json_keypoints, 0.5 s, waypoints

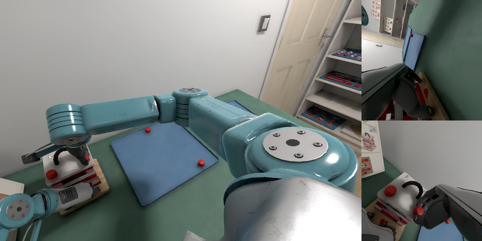R 556 -225 145, -1 1 -100, 89 -46 -1, 18, tips 14 31 124, 24 65 125, 6 64 125. L 540 -167 23, 46 -22 -86, 40 92 -2, 46, tips 10 -5 124, 13 -88 125, 6 -43 73. Base. Head -59 37. Camera 118 -74 560, 41 -68 -60, -86 -52 0
{"right": {"points": [557.1, -226.0, 264.9, 539.1, -216.5, 145.1, 573.4, -234.0, 144.7], "thumb": [14.1, 31.1, 123.8], "index": [23.8, 64.8, 125.2], "middle": [5.9, 64.3, 124.7]}, "left": {"points": [484.4, -141.0, 126.5, 553.0, -137.1, 22.7, 526.7, -197.5, 23.9], "thumb": [10.3, -5.0, 123.5], "index": [12.9, -88.3, 125.4], "middle": [6.4, -43.3, 72.9]}, "base": [0.0, 0.0, 0.000], "head": [-1.028, 0.649]}

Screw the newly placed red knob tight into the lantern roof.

{"right": {"points": [557.7, -226.3, 264.0, 537.0, -235.4, 144.0, 578.0, -217.5, 143.9], "thumb": [14.0, 28.5, 124.0], "index": [24.0, 67.7, 125.3], "middle": [6.5, 67.2, 124.6]}, "left": {"points": [484.6, -139.8, 117.4, 552.1, -134.5, 13.1, 526.0, -194.5, 13.6], "thumb": [15.5, -5.2, 124.0], "index": [15.4, -87.5, 125.6], "middle": [6.4, -43.4, 72.4]}, "base": [-0.1, -0.1, 0.000], "head": [-1.025, 0.649]}
